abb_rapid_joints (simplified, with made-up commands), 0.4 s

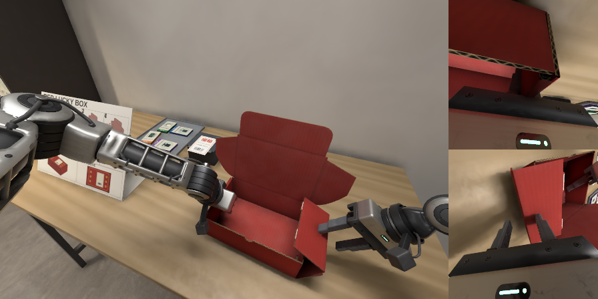R joints 88 60 -112 109 107 -37 46, 421 -159 81, 12 58 -80, 17 78 60, 50. L joints 89 35 -122 105 48 -50 81, 485 127 25, 45 -9 -89, 20 98 0, 9. Torso joints 401. Base. Camera 123 22 509, 78 21 -59, 26 -97 0
T_ROB_R: MoveAbsJ [88.0,60.4,-112.3,109.0,107.4,-37.5,46.1], v10, fine, tool0;
T_ROB_R: g_MoveTo 49.7;
T_ROB_L: MoveAbsJ [89.2,34.5,-121.8,105.2,48.3,-50.2,80.7], v10, fine, tool0;
T_ROB_L: g_MoveTo 9.4;
Set_torso [400.5];
Set_base [0.0,0.0,0.0];

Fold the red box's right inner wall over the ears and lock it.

T_ROB_R: MoveAbsJ [96.4,42.5,-117.4,109.4,87.8,-44.2,77.4], v200, fine, tool0;
T_ROB_R: g_MoveTo 49.8;
T_ROB_L: MoveAbsJ [87.8,34.5,-122.0,104.6,45.6,-49.8,82.3], v20, fine, tool0;
T_ROB_L: g_MoveTo 7.6;
Set_base [-0.1,0.0,0.0];
